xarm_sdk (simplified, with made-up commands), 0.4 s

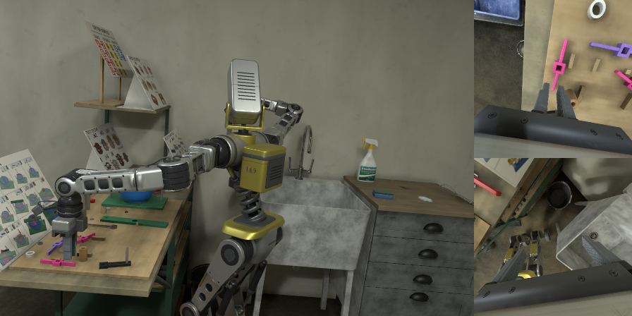R 308 -349 298, 0 0 -100, 0 -100 0, 110. L 166 669 53, 0 0 -100, 53 -85 0, 16. Base. Camera -757 1244 580, 54 -82 -20, -82 -56 9
right.set_servo_cartesian([308.0, -348.6, 297.8, 180.0, 0.0, 0.0])
right.set_gripper_position(850)
left.set_servo_cartesian([166.2, 669.2, 52.9, 179.9, -0.1, 31.7])
left.set_gripper_position(126)
base.move(0.0, 0.0, 0.0)

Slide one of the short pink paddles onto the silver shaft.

right.set_servo_cartesian([308.0, -348.7, 297.9, 180.0, 0.0, 0.0])
left.set_servo_cartesian([168.1, 668.4, 46.1, 180.0, -0.2, 31.7])
base.move(0.1, 0.0, 0.0)
